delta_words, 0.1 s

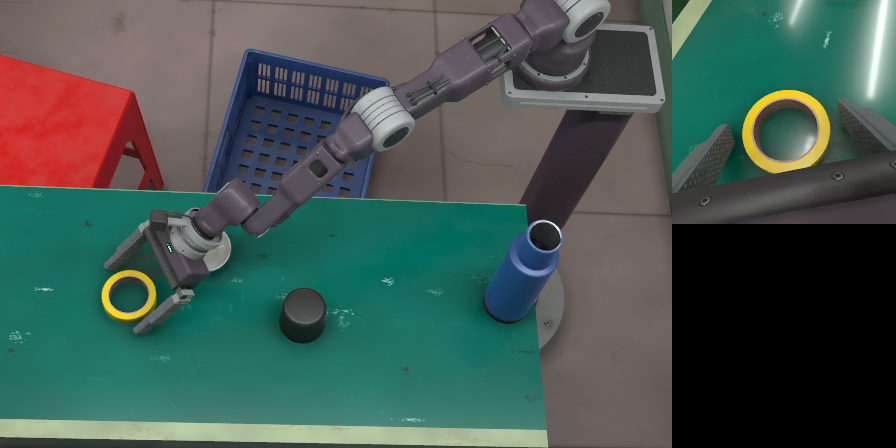R -180 1638 681, -63 70 -32, -46 0 89, 110. Camera 1658, 8 89 45, 100 -9 0

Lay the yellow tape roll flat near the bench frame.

R left 1 tipaway 0 close 40
